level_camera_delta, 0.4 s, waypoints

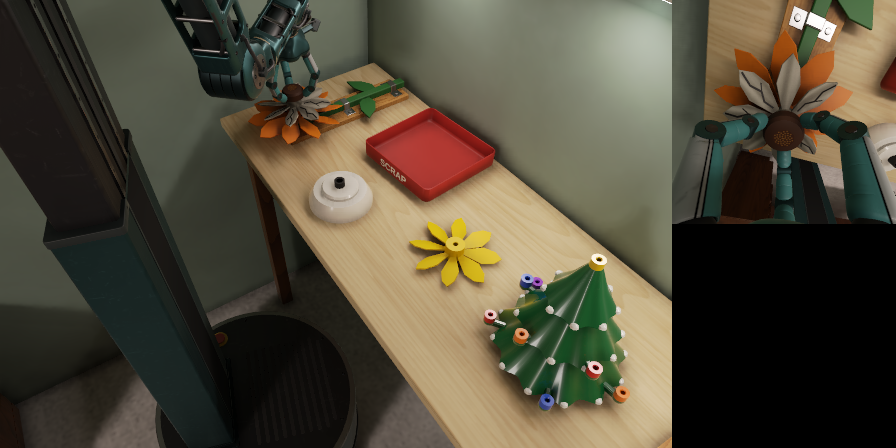R -138 689 1063, 0 100 0, 33 0 -95, 45, tips 0 -30 151, 26 15 152, -28 16 152. Base. Camera 805, -4 73 68, 100 6 0

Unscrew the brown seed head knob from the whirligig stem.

R500500501500400501483t500511496i484491493m514492494 B500500500
